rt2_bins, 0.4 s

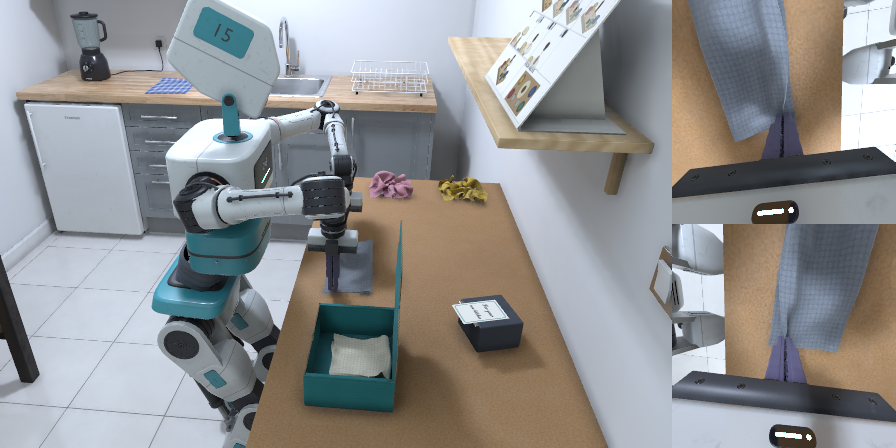R 332 -51 820, 0 0 -100, 100 -1 0, 3. L 332 192 821, -1 0 -100, -100 0 1, 3. Base. Camera 458 -1298 1673, -8 88 -47, 100 10 0

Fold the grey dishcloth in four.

0 125 128 127 128 128 128 230 126 133 128 128 128 128 220 128 128 128
